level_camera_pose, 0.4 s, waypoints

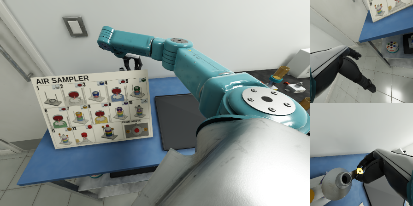R -119 359 597, 0 100 0, 72 0 69, 18, tips 14 30 124, 21 62 125, 3 63 125. L -353 468 -57, 5 100 -4, 79 -6 -61, 96, tips 15 12 123, 21 -106 124, 4 -106 125. Base. Head -53 46. Camera 1361, 0 72 70, 100 0 0
R470590399500600500572500569018t500500500i500500500m500500500 L412617236505600496579494439096t500500500i500500500m500500500 B500500500 E500500

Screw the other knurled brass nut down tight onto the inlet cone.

R471590399500600500594500533003t503518495i499492497m501497499
